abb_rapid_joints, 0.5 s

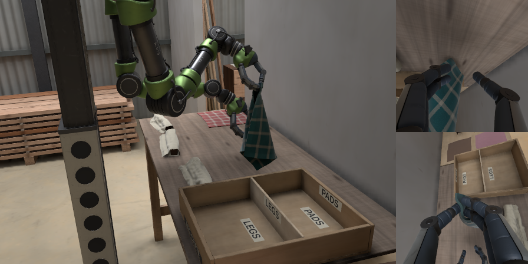R joints -40 11 112 -58 -91 -172, 509 -92 377, 17 -64 -75, -98 -3 -20, 0, tips 0 -7 146, 12 6 147, -12 5 147. L joints -7 -6 94 22 -33 -164, 538 70 143, 22 -55 -80, 97 19 14, 40, tips 0 29 145, 12 -28 147, -12 -28 146. Torso joints 845. Base. Camera -19 -1272 685, 23 91 -35, 96 -26 -4
T_ROB_R: MoveAbsJ [-40.2,11.3,111.7,-58.3,-90.7,-172.1], vmax, fine, tool0;
T_ROB_R: g_MoveTo 0.0;
T_ROB_R: Set_thumb [0.0,-7.0,146.3];
T_ROB_R: Set_index [11.5,6.3,147.0];
T_ROB_R: Set_middle [-11.5,5.0,146.9];
T_ROB_L: MoveAbsJ [-6.9,-6.0,94.4,22.4,-32.8,-163.6], vmax, fine, tool0;
T_ROB_L: g_MoveTo 39.7;
T_ROB_L: Set_thumb [0.0,29.0,145.5];
T_ROB_L: Set_index [11.5,-27.8,146.6];
T_ROB_L: Set_middle [-11.5,-27.7,146.5];
Set_torso [844.7];
Set_base [0.0,0.0,0.0];

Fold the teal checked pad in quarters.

T_ROB_R: MoveAbsJ [-39.3,16.1,106.7,-60.5,-95.7,-166.7], vmax, fine, tool0;
T_ROB_R: Set_thumb [0.0,8.7,138.7];
T_ROB_R: Set_index [11.5,-5.0,141.5];
T_ROB_R: Set_middle [-11.5,-7.4,141.4];
T_ROB_L: MoveAbsJ [-8.3,-10.7,99.1,10.7,-30.9,-146.5], vmax, fine, tool0;
T_ROB_L: g_MoveTo 39.5;
T_ROB_L: Set_thumb [0.0,29.1,145.4];
T_ROB_L: Set_index [11.5,-27.9,146.6];
T_ROB_L: Set_middle [-11.5,-27.9,146.4];
Set_base [0.2,0.0,0.0];
